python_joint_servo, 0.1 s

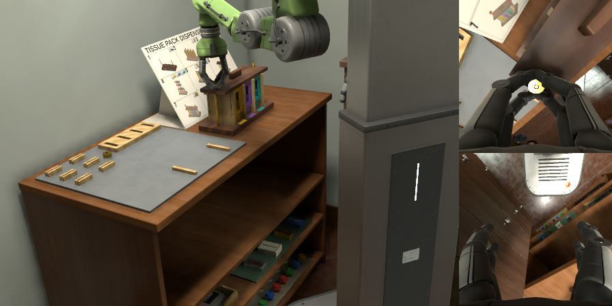R joints -17 -56 55 115 117 151 44, 261 -144 126, 0 0 -100, 0 100 0, 126, tips 18 -74 147, 18 74 147, -18 74 147, -18 -74 147. L joints 9 -20 96 27 134 129 -158, 495 259 165, 0 0 -100, -22 -98 0, 0, tips 19 4 145, 18 -2 146, -18 -2 145, -18 5 146. Torso joints 733. Base. Camera -1103 723 672, 87 -27 -41, -32 -94 -7
right.servo_j([-0.294, -0.976, 0.958, 2.009, 2.043, 2.639, 0.770])
right.gripper.move(0.126)
right.move_thumb(0.018, -0.074, 0.147)
right.move_index(0.018, 0.074, 0.147)
right.move_middle(-0.018, 0.074, 0.147)
right.move_ring(-0.018, -0.074, 0.147)
left.servo_j([0.149, -0.355, 1.678, 0.470, 2.334, 2.254, -2.754])
left.gripper.move(0.000)
left.move_thumb(0.019, 0.004, 0.145)
left.move_index(0.018, -0.002, 0.146)
left.move_middle(-0.018, -0.002, 0.145)
left.move_ring(-0.018, 0.005, 0.146)
torso.move(0.733)
base.move(0.000, 0.000, 0.000)

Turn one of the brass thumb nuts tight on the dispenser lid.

left.servo_j([0.148, -0.352, 1.681, 0.468, 2.329, 2.257, -2.755])
left.move_thumb(0.019, -0.001, 0.143)
left.move_index(0.018, 0.007, 0.141)
left.move_middle(-0.018, 0.007, 0.141)
left.move_ring(-0.018, -0.008, 0.140)
